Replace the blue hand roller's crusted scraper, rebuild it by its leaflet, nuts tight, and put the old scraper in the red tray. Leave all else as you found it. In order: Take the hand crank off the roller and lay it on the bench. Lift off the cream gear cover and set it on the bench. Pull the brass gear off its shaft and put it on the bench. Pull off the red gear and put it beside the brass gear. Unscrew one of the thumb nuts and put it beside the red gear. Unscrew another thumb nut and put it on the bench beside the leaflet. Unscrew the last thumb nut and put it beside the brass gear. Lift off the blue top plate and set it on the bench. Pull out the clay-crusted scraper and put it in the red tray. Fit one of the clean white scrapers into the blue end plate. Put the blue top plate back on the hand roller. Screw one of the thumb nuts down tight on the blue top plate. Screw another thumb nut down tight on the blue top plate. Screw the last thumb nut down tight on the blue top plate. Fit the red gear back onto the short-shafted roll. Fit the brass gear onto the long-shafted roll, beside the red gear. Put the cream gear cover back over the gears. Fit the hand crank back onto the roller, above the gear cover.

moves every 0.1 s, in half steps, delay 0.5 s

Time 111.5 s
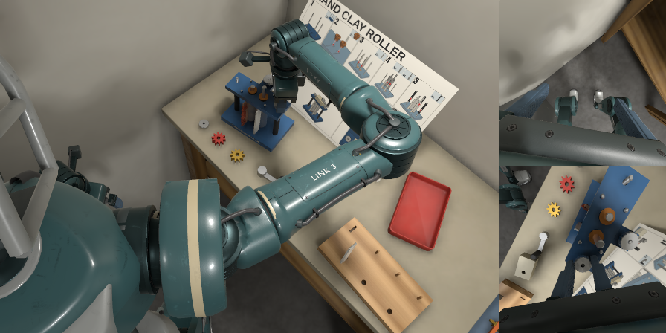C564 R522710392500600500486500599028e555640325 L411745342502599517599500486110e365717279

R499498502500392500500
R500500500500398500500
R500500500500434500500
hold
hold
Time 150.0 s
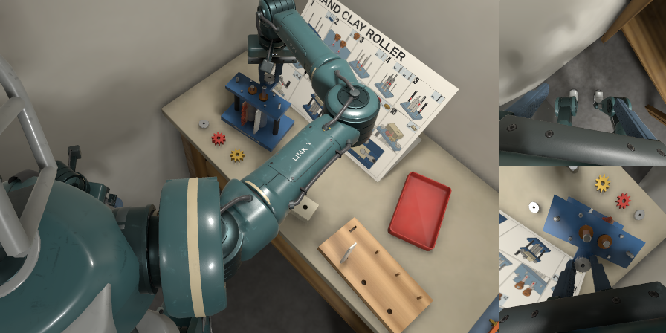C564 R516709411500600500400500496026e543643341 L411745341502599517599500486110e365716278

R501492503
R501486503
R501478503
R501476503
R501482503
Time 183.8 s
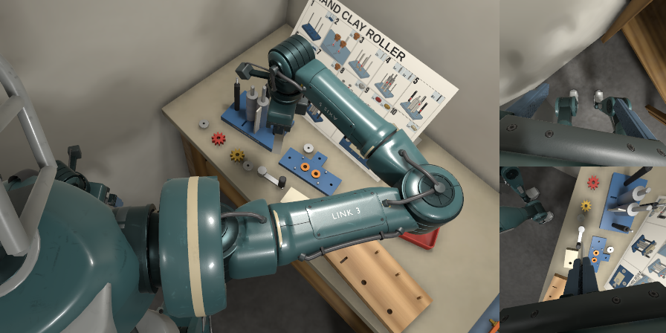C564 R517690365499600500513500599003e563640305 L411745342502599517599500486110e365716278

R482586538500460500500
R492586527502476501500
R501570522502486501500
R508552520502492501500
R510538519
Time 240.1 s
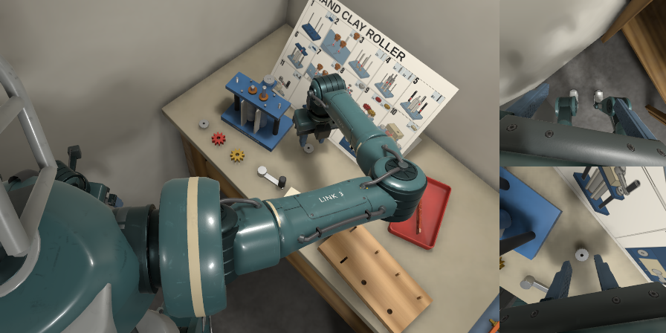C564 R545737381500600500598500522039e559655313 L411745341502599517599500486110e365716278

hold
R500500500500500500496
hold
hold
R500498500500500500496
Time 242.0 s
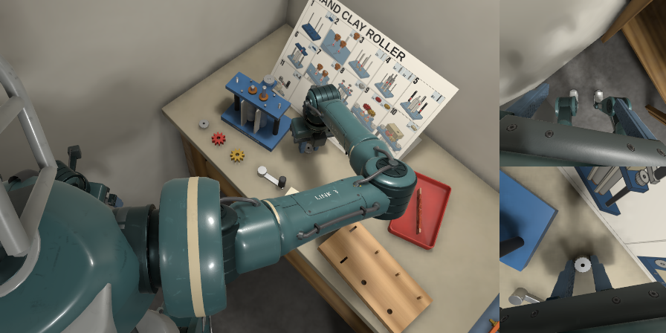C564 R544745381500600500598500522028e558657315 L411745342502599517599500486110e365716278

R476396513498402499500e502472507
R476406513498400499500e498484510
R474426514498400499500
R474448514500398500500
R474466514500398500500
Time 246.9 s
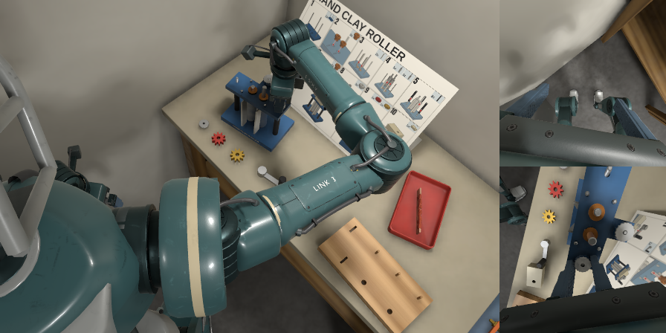C564 R522710392500600500536500593028e555652324 L411745342502599517599500486110e365716278

R500500500500612500500
R500500500500612500500
R500500500500612500500e499498502
R500500500500612500500
R500500500500612500500
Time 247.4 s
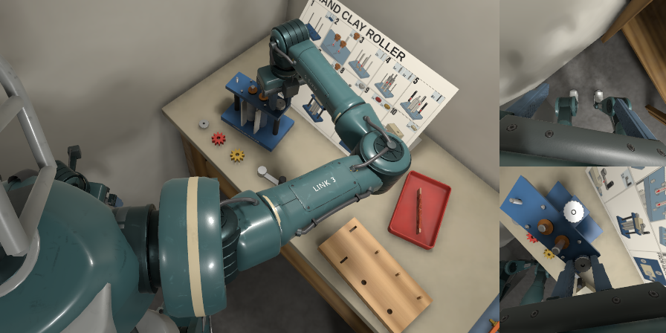C564 R522710392500600500598500518028e555653324 L411745342502599517599500486110e365716278

R500500500500612500500
R499500502500614500500
R499500502501614498500
R499500502503612499500
R499500502502612501500
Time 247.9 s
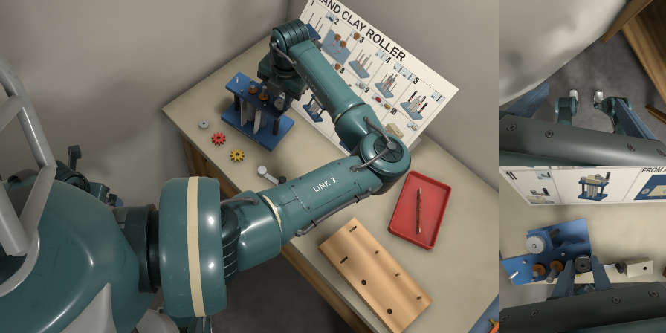C564 R522710392500600500568500426028e555653324 L411745342502599517599500486110e365716278

R499500502502604501500e503496499
R499500502502568501500
hold
hold
hold
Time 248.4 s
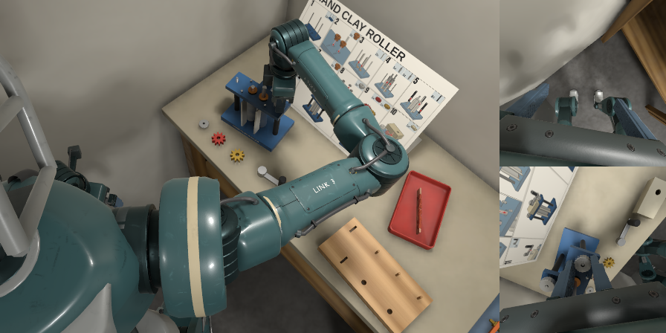C564 R522710392500600500473500404028e554655323 L411745341502599517599500486110e365716278

R499500502500478500515
R499500502500452500506
R499500502500424500500
R500500500500402500500
R501500498500392500500
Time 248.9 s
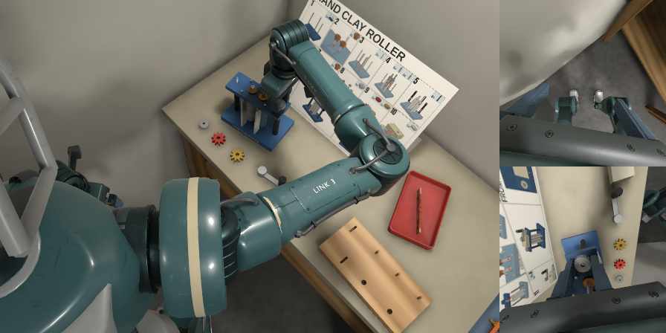C564 R522710392500600500437500422028e555654324 L411745341502599517599500486110e365716278

R501502498500390500500
R500502500500390500500
R500500500500390500500
R500500500500390500500
R500500500500388500500
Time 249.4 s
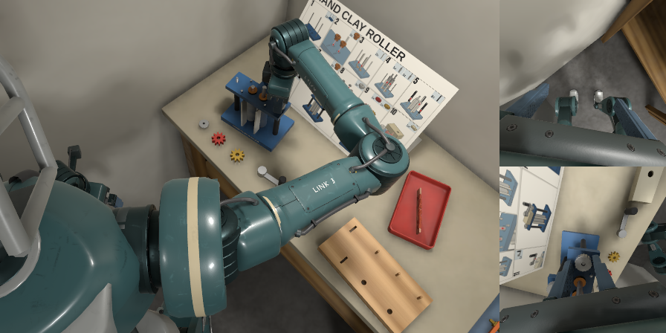C564 R522710392500600500492500400034e555654324 L411745342502599517599500486110e365716278

R500500500500390500500
R500500500500390500500
R500500500500390500500
R500500500500390500500e502488501
R500500500501390498500
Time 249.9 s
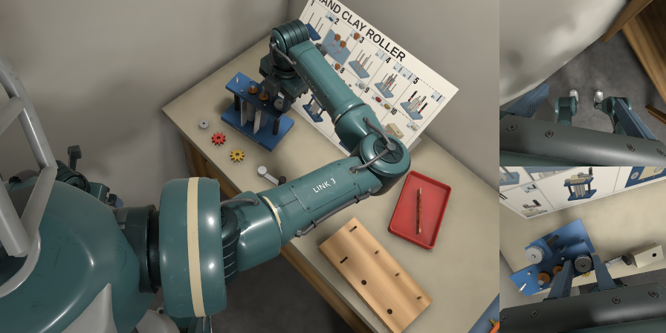C564 R522710392500600500573500432034e555653324 L411745342502599517599500486110e365716278

R502500501501390498500
R500500500498390499500
R500500500498390499500
R500500500500390500500
R500500500500390500500
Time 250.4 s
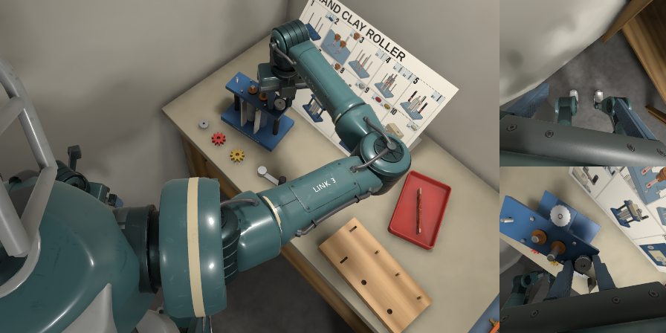C564 R522710392499600500597501524034e555652324 L411745342502599517599500486110e365716278

R500500500500390500500
R500500500498390499500
R500500500498390499500
R500500500500390500500
R500500500500390500500
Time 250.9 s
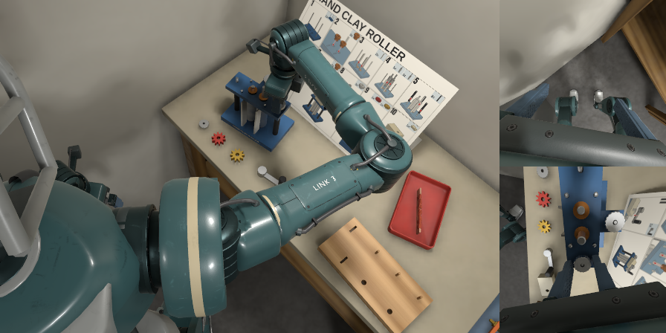C564 R522710392500600500533500594034e555651324 L411745342502599517599500486110e365716278

R500500500500388500500
R500500500498390499500
R500500500498394499500
R500500500500418500500
R500500500500450500490e503490499
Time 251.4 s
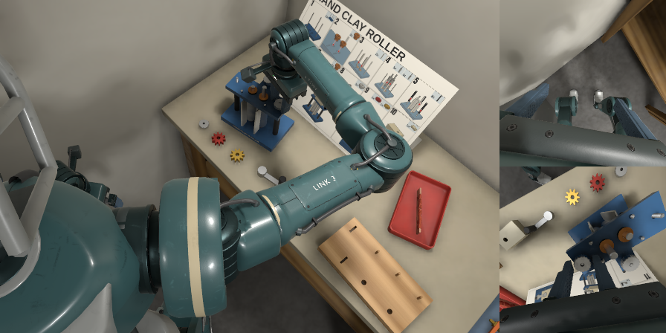C564 R522710392500600501431500573034e555651324 L411745342502599517599500486110e365716278

R500500500500490500500
R500500500500528500500
R500500500500568500500
R500500500500598500500
R500500500500612500494
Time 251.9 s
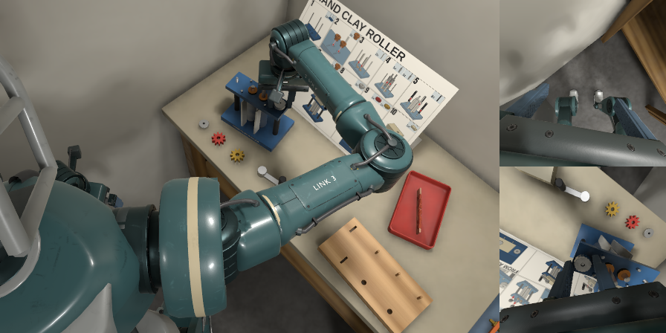C564 R522710392500600500400500499034e555651324 L411745342502599517599500486110e365716278

R500500500500614500500
R500500500502614501500
R500500500502614501500
R500500500500616500500
R499500502500616500500
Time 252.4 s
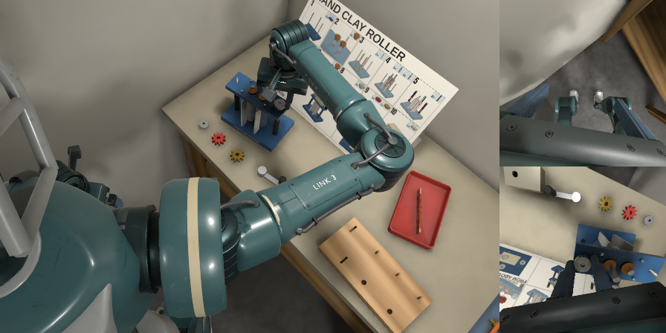C564 R522710392500600500406500533028e555650324 L411745342502599517599500486110e365716278

R499500502502614501500
R499500502502614501500
R499500502502614501500
R499500502500614500500e500496500
R499500502500616500500
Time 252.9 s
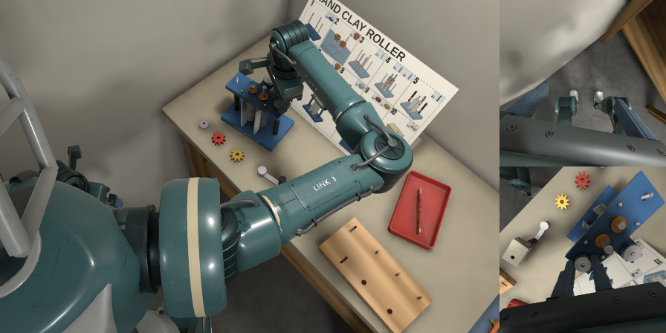C564 R522710392500600500480500598028e555651324 L411745342502599517599500486110e365716278

R499500502503616499500
R499500502503614499500
R499500502502614501500
R501498503500616500500
R501498503500616500500
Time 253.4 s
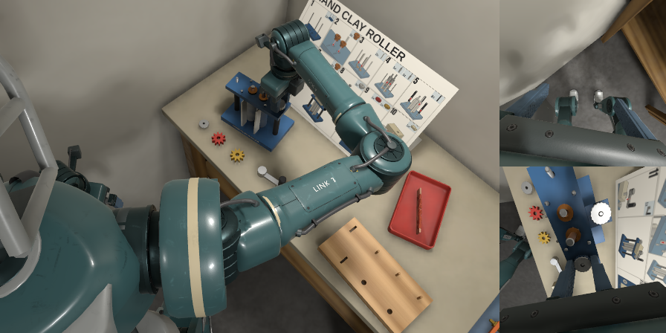C564 R522710392500600500574501568028e555652324 L411745342502599517599500486110e365716278

R501500503502614501500
R501500503503614499500
R501498503501614498500
R501498503500616500500
R501498503502616501500
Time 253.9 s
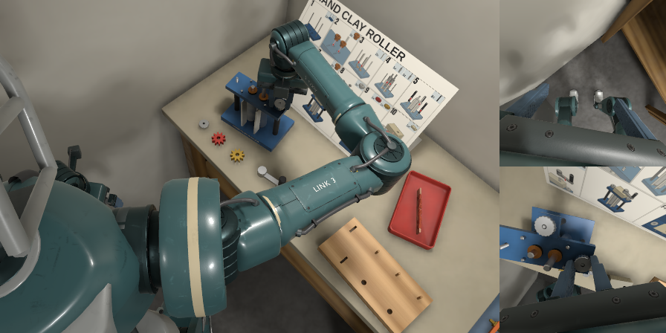C564 R522710392500600500592500461028e555653324 L411745341502599517599500486110e365716278

R501498503502616501500e499498502
R501498503503614499500
R501498503503608499500
R501498503502570501500
hold
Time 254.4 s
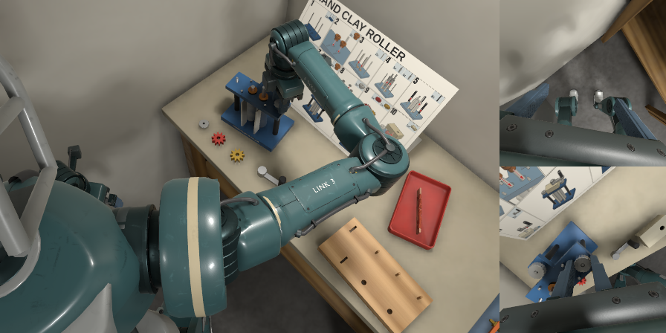C564 R522710392500600500514500401028e554654324 L411745342502599517599500486110e365716278

R501498503500504500500
hold
hold
R501498503502478501515
R501498503500452500506
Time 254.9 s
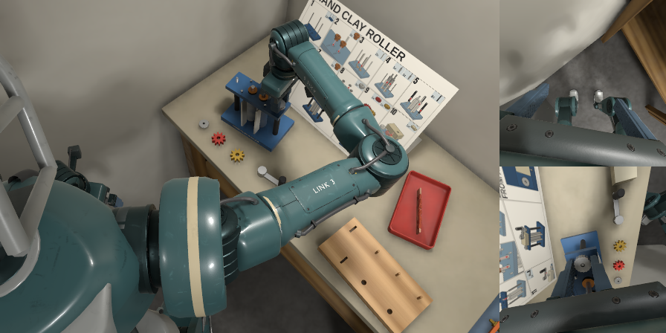C564 R522710392500600500438500422028e554655324 L411745342502599517599500486110e365716278

R500500500500422500500
R499502497500402500500
R501500498500392500500
R500500500500390500500
R500500500500390500500
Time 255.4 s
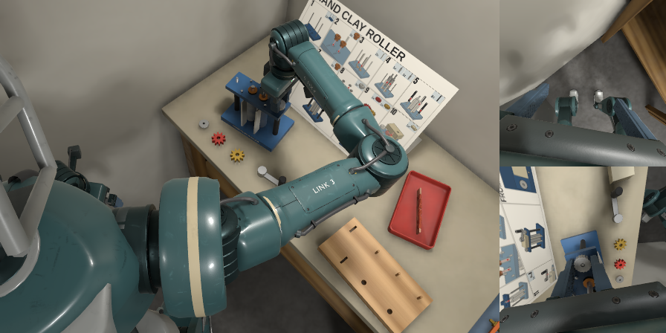C564 R522710392500600500440500420032e554655324 L411745341502599517599500486110e365716278

R500500500500390500500
R500500500501390498500e501490503
R500500500501388498500
R500500500498388499500
R500500500498390499500
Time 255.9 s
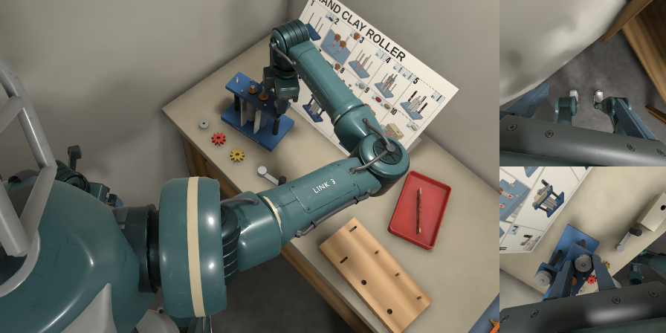C564 R522710392499600500521500402034e554654324 L411745342502599517599500486110e365716278

R500500500500390500500
R500500500500390500500
R500500500500390500500
R500500500500390500500
R500500500500390500500
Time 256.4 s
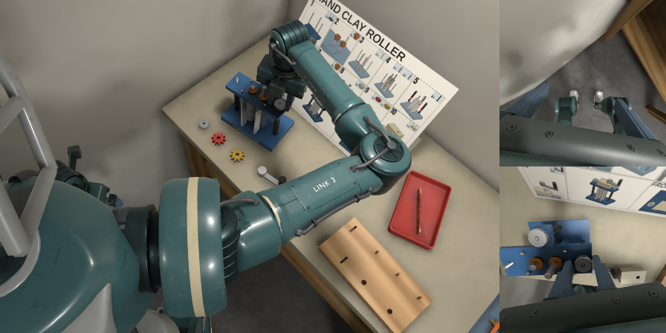C564 R522710392500600500597500474034e555653324 L411745341502599517599500486110e365716278

R500500500498388499500
R500500500498390499500
R500500500500390500500
R500500500500390500500
R500500500500388500500e502488501
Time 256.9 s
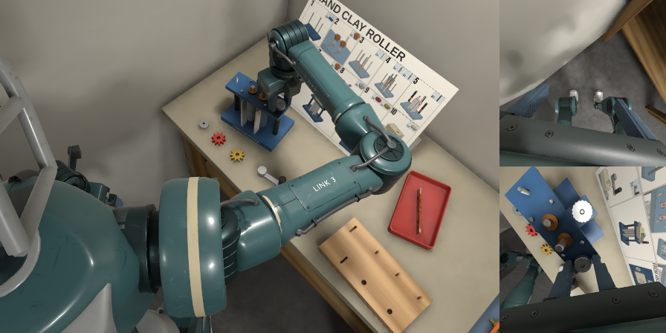C564 R522710392500600501575500567034e555652324 L411745342502599517599500486110e365716278

R500500500498388499500
R500500500500390500500
R500502500500390500500
R500500500500390500500
R500500500498390499500
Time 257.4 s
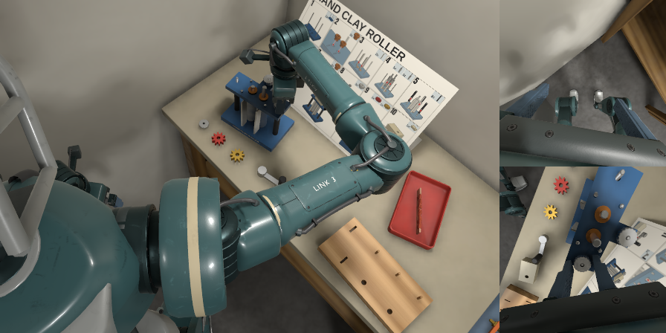C564 R522710392500600500484500599034e555651324 L411745342502599517599500486110e365716278

R500500500498394499500
R500500500500418500500
R500500500500450500490
R500500500500490500500
R500500500500528500500
